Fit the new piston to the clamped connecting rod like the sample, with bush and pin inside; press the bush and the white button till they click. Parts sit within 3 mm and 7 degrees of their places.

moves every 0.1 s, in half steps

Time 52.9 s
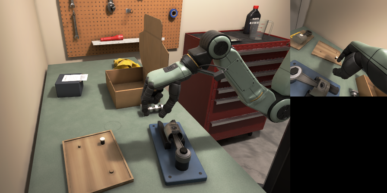C528 R503587388476597497404476485015t520532648i520581650m508553590r487548580e612592409

R383524506498502514500
R382534504500502503500
R385538505502502493500
R399534504503502483500
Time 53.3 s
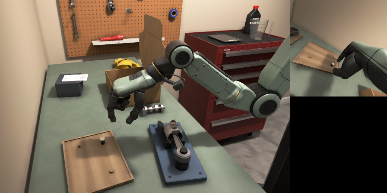C528 R478594388479598497403479486015t520532648i520581650m508553590r487548580e596587408

R412526502502502476500
R427524501504500475500
R447528502503500478500
R464526502501502482500
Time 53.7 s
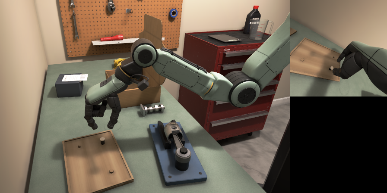C528 R465600389495600499401495486015t520532648i520581650m508553590r487548580e576576406

R484514502502500489500
hold
hold
R502500499
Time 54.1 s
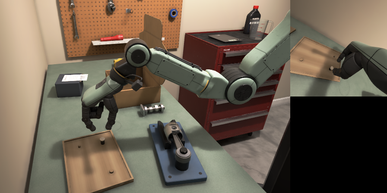C528 R463601389500600500401500486015t520532648i520581650m508553590r487548580e572573406

hold
hold
hold
R500520500
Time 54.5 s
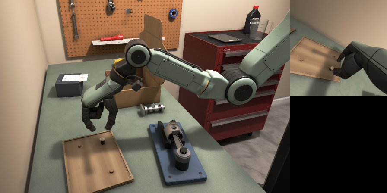C528 R463602389500600500401500486015t520532648i520581650m508553590r487548580e573573406

R500540500500500503500
R502544499
R500536500i500498500
R499528498t499504500i500495500
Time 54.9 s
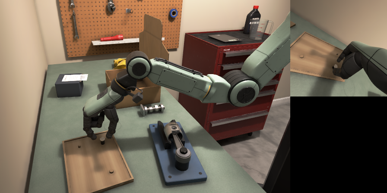C528 R463610389499600500401499486015t520532648i520580650m508553590r487548580e575575406

R500522500
R500512500i500495500
Rt500503500i501495500
R500500500i501495500
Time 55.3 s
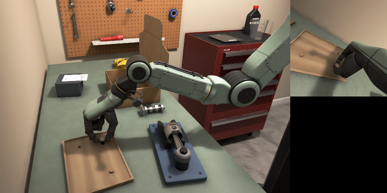C528 R463613389499600500401499486007t519536648i521573650m508553590r487548580e576576406

Rt500503500i501495500
Rt500503500i500495500
Rt500499500i500498500
Rt500502499i500497498m500500499r500500499
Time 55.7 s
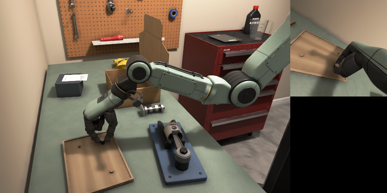C528 R463613389499600500401499486005t519537649i521570651m508553590r487548580e576576406

Rt501507498i501493497m500500496r500500497
Rt501510497i501492497r500500496
Rm500500496
Rm500500496r500500496
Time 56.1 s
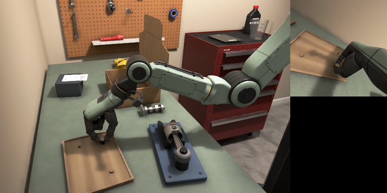C528 R463613389499600500401499486003t520539648i522569650m508553585r487548576e576576406

Rt501508498m500500496
R500496500m500500496r500500497
R500482500m500500496r500501497
R504466499500500503500
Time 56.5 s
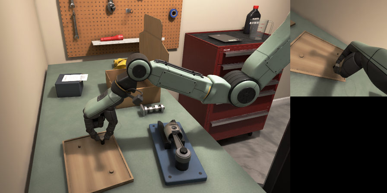C528 R463610389499600500401499486003t520539648i522569650m508553580r487549572e576575406

R524462500499500513500m500500497r500501497
R546466499498500524500m500500497r500501497
R565466497497500527500
R578464498496500525500m500501498r500501498
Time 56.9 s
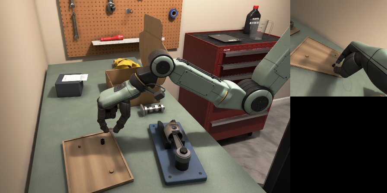C528 R473602388482598498403482487003t520539648i522569650m508553577r487550569e588583407

R585464498497500522500
R595462495499498516500r500502499
R607460494499498508500
R612462495499498496500
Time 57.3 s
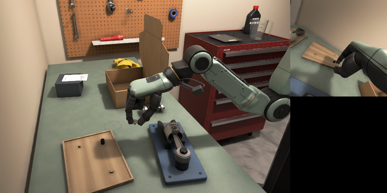C528 R495593388471596496405471486004t520539648i522569650m508554576r487552567e609592409

R612468495501500482500
R604484493503500470500
R592502494504498465500
R569516497504498468500
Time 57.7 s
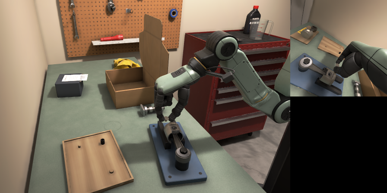C528 R517591387490600499402490486004t520539648i522569650m508554576r487552567e616593409

R545526497504500475500
R523520498502500486500
hold
R500500500500500497500
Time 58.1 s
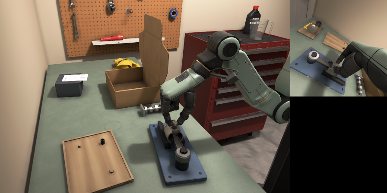C528 R522594387498600500401498486004t520539648i522569650m508554576r487552567e616593409

hold
hold
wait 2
R500502500
R498508501
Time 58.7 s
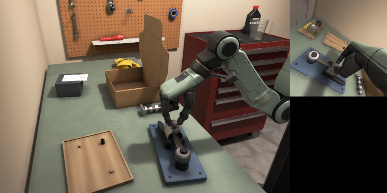C528 R522594387499600500401499486004t520539648i522569650m508554576r487552567e615593408

R498512501
R500512500
R500510500
R500510500
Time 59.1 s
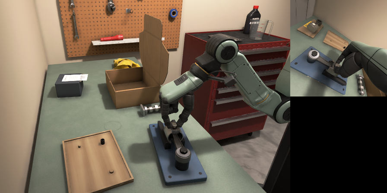C528 R521597387499600500401499486004t520539648i522569650m508554576r487552567e617593409

R500508500
R500506500
hold
R500500500
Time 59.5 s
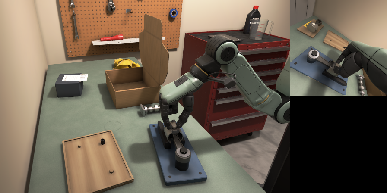C528 R521598387499600500401499486004t519539648i522569650m508554576r487552567e617593409

hold
hold
hold
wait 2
Rt500504499i501496499
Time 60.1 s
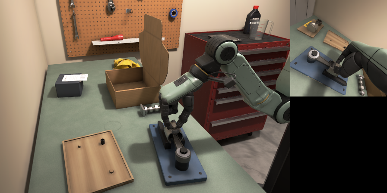C528 R521597387499600500401499486004t520539648i522569650m508554576r487552567e617593409

Rt500501500i500501500
Rt500499500
Rt500499500
Rt500498500i500501500
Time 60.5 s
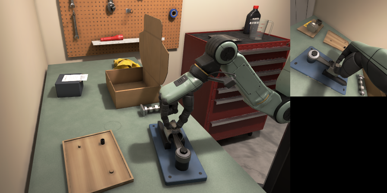C528 R521597387499600500401499486006t519537648i522571650m508554576r487552567e617593409

hold
Rt500497500i499503500
Rt500497500
hold
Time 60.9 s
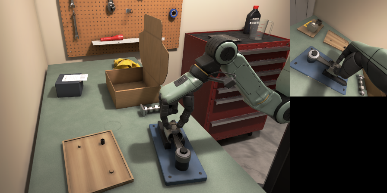C528 R521598387499600500401499486010t519534648i521573650m508554576r487552567e617593409

Ri500502500m500500502r500499502
R500492500i500503500m500498505r500497507
R500480500t500501501m500499509r500497508
R507478502499500498500i499503500m500499505r500498508
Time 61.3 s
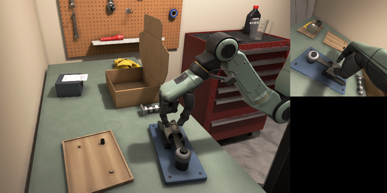C528 R521595387499600500401499486011t519534648i521576650m508553583r487549574e616593409

R520486507r500499506
R527496510m500500503
R527502510
R519508506r500500501
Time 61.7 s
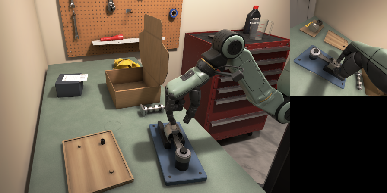C528 R527594389500600499401500486011t519535649i520579650m508552586r487548579e619594409

R507512502m499500503
R501520502i500498500
R501526502m500500502
R503526500i501495500m500500501
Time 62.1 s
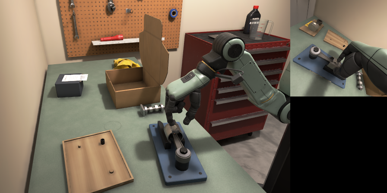C528 R526596389498600499401498486013t519535649i520582650m508552589r487548580e622594410

R505528496i501494500m500500501
R504528495i501493499
R506528495i501493499
R506528495i501493499
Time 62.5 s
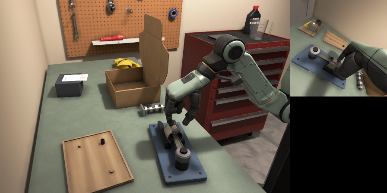C528 R526597390497600499401496486012t519535649i520581650m508552589r487548580e623594410

Ri501492499
hold
Ri501492499
Ri501491499
R508530494
R508536494i501490499
R508540494
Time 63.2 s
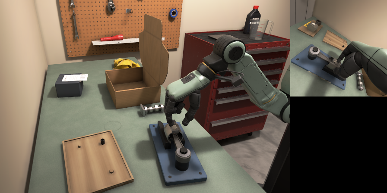C528 R526597390496600499401495487012t519535649i520579650m508552589r487548580e624594410

hold
Ri501490499
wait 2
R511540495
hold
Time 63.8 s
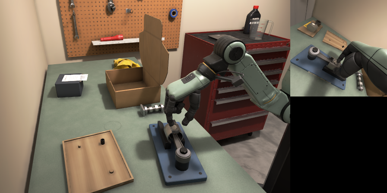C528 R526597390495600498401494487011t519535649i520578651m508552589r487548580e624594410

R511544495i502490498
R511550495
R511554495
hold
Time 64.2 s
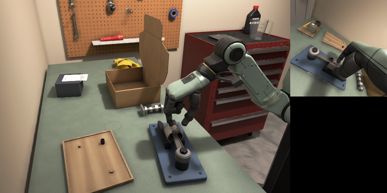C528 R525597390493600498401493487011t519535649i520578650m508552589r487548580e625594411

hold
hold
R512538493
R512524493
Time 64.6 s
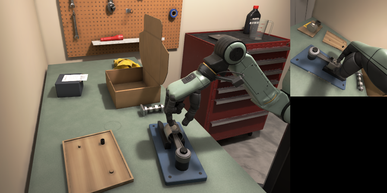C528 R526597390494600498401494487012t519535649i520579650m508552589r487548580e625594411

R508508494
R508492494
R508482494
R506478495
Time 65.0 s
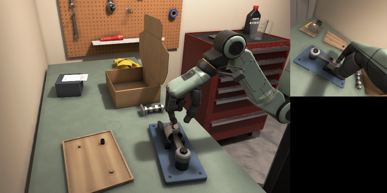C528 R527593389499600499401499486008t519535649i522572650m508552589r487548580e620594410

R503488498i501494498
R500496500i499502500
Ri498508501
hold
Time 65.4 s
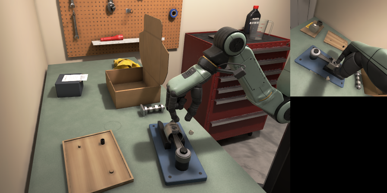C528 R527592389500600500401500486009t519535649i521573649m508552589r487548580e618594409

Ri499506501
hold
hold
hold
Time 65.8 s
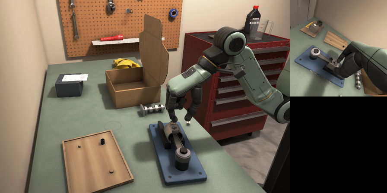C528 R527592389500600500401500486010t519535649i521577650m508552589r487548580e618593409

hold
hold
hold
hold
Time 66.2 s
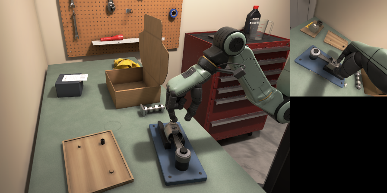C528 R527592389500600500401500486010t519535649i521577650m508552589r487548580e618593409

hold
hold
hold
hold
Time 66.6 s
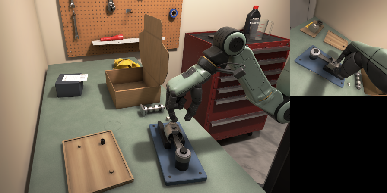C528 R527592389500600500401500486010t519535649i521577650m508552589r487548580e618593409

hold
R500494500
R499486498t501498500i500502500
R499478498t500495500i499505500
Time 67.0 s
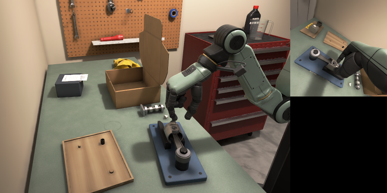C528 R527590389500600500401500486011t519534649i521578650m508552589r487548580e617593409

R500478500502500499500t500491500i499509500
R500486500t500492500i499508500
hold
hold
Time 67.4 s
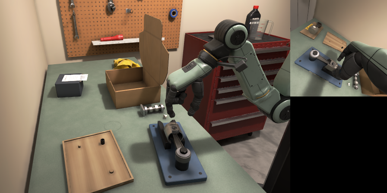C528 R527587389500600500401500486024t519526649i520586650m508552589r487548580e614593408

R500500500
hold
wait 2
R497498517499512508500t500505500i500497500
R494496536496526518500t500507500i500496500
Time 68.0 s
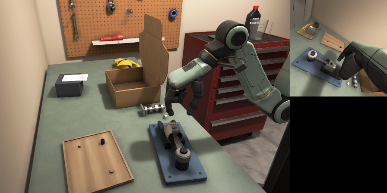C528 R526587391496600499400496492022t520528649i520585650m508552589r487548580e615593409

R490502561494538522500i500496500
R486514582495550524500t500505500i500496500
R477528601499558518500i500496500
R471538610503562510500t500500499i500499500
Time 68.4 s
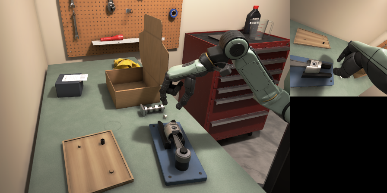C528 R522591410482598501406483531014t520534649i520581650m508552589r487548580e627595412

R470548598510562497500t500504499i500496499m500500499r500500499
R473554579517560485500t499500500i500499500m500500501r500501500
R476550552521558477500t500499500m500500501r500501500
R481542531522556472500t500503499i500496499m500500499r500500499
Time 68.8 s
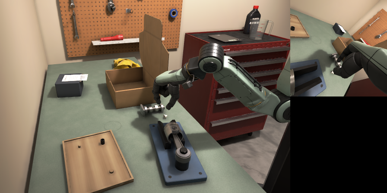C528 R517602427498599517427487567013t519534648i520580650m508552590r487549579e619594410

R487526517520554473500t501508498i501491498m500499496r500500496
R490514510518548474500t501509498i501491498
R495512506515538479500m500500496r500500496
R498514504511526485500t499493502i499506502m500500503r500499504
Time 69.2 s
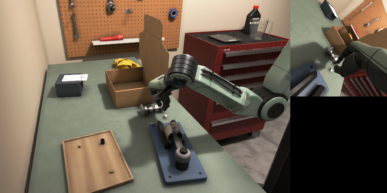C528 R516606429521594526450488586000t520543646i522571648m508551585r487549575e601589406

R501510502506514491500i499507502m500500503
Rm500500503r500500504
Rm500501502
hold
hold
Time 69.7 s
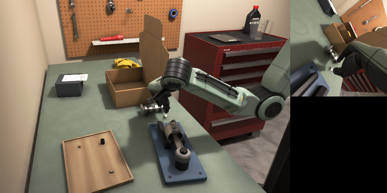C528 R516607429525593526453488587012t519534649i521578650m508552589r487548580e598588405

hold
hold
R500504500502498496500
R500506500503496490500
R498510501504494482500
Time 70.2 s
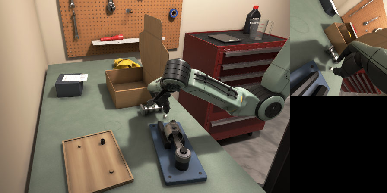C528 R517607430527592528451488587012t519534649i521578650m508552590r487548580e598588405

R498514501507492475500
R500518500507490472500
R503518500508490470500
R501516502507492472500
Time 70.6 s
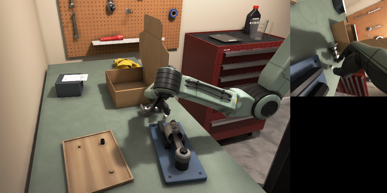C528 R517611430544583535444495583012t519534649i521578650m508552590r487548580e594586404

R500514500506492478500
R500510500504494485500
R500506500503496490500
R500502500501498494500
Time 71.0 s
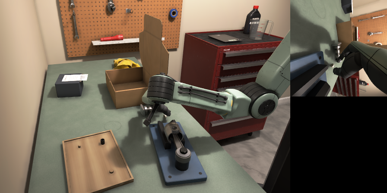C528 R518613431553575540440499580012t519534649i521578650m508552590r487548580e591584403

hold
hold
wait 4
R500502500
R500508500
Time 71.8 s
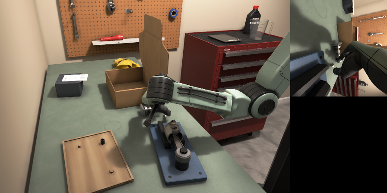C528 R518613431553575540440500580012t519534649i521578650m508552590r487548580e591584403

R500510500
R500510500
R501510502
R503510500
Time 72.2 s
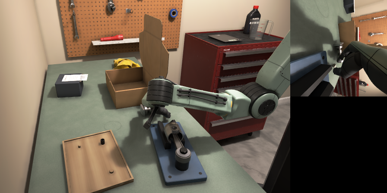C528 R518615431553574540440500580012t519534649i521578650m508552590r487548580e591584403

R502510499
R500508500
R500506500
R500504500
